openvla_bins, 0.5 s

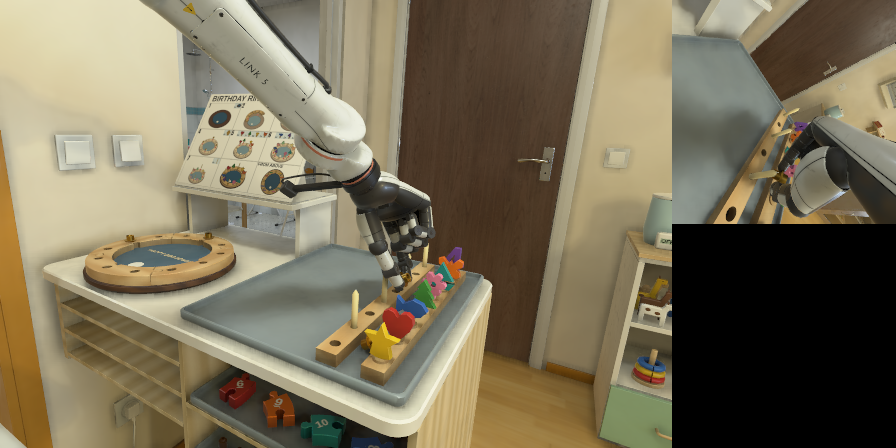R 118 91 690, 30 95 6, 50 -21 84, 9, tips 21 45 176, 22 86 178, 10 64 89, -15 61 80, -31 59 72. Base. Camera 326, 4 -97 -24

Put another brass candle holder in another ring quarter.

126 95 123 128 128 128 0 128 128 128 128 128 128 128 128 128 128 128 128 128 128 128 128 128 128
